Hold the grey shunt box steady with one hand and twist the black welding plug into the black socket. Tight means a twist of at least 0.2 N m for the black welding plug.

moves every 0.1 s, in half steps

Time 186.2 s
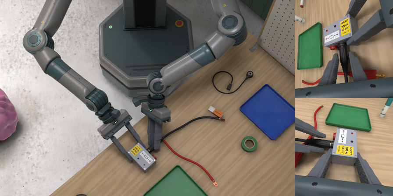C566 R487931379555557440426500432059e391888481 L503929386496572431442554561029e576856476

hold
L502500504511500509500
L503500505528500525500
L505498504544500541500
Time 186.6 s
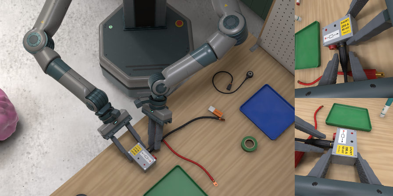C566 R487931379556557440427500432059e391888481 L504930386491578438438545565029e577856476

L503496503554500551500
L500494503556502555500
L497496503557502557500
L497494503556502555500
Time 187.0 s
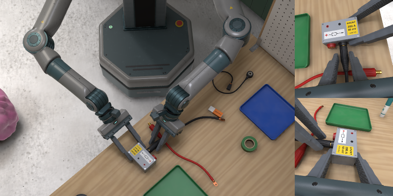C566 R487931379555557440427500432059e391888481 L504930386466587464431502572029e581862477

L497496503552500553500
L496496505546500548500
L498498506535500536500
L498498506522500523471
